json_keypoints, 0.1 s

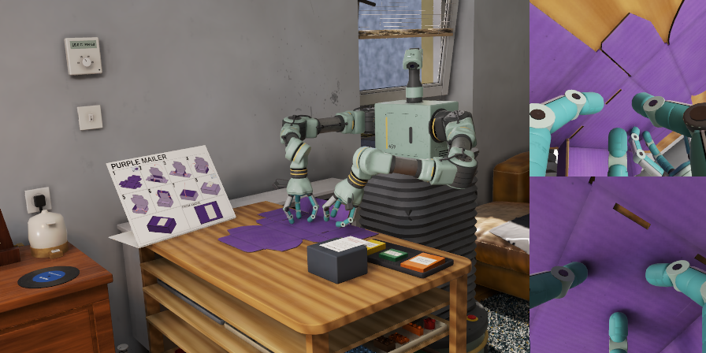R 568 -52 760, 1 0 -100, -100 0 -1, 55, tips 0 -38 145, 31 18 144, -28 17 144. L 599 154 808, 14 -54 -83, 96 -13 25, 31, tips 0 23 146, 20 -11 146, -21 -12 146. Base. Camera 1780 1462 1312, -56 -80 -20, -81 58 -6
{"right": {"points": [566.9, -51.9, 880.1, 605.8, -52.0, 760.6, 531.0, -51.7, 759.7], "thumb": [0.0, -37.7, 144.9], "index": [30.7, 18.0, 143.9], "middle": [-28.1, 17.0, 144.0]}, "left": {"points": [582.0, 219.5, 906.8, 623.1, 150.8, 813.9, 574.4, 157.6, 801.2], "thumb": [0.0, 22.8, 146.4], "index": [19.9, -11.4, 146.2], "middle": [-21.2, -12.3, 146.0]}, "base": [0.0, 0.0, 0.000]}

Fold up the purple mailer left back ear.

{"right": {"points": [566.0, -54.0, 862.6, 610.9, -54.0, 742.9, 522.4, -53.7, 742.4], "thumb": [0.0, -41.7, 146.8], "index": [36.6, 21.0, 146.9], "middle": [-36.1, 20.9, 146.8]}, "left": {"points": [618.8, 220.6, 899.0, 672.7, 182.0, 795.9, 624.2, 173.7, 785.9], "thumb": [0.0, 23.6, 146.5], "index": [20.0, -11.6, 146.2], "middle": [-19.9, -11.3, 146.1]}}
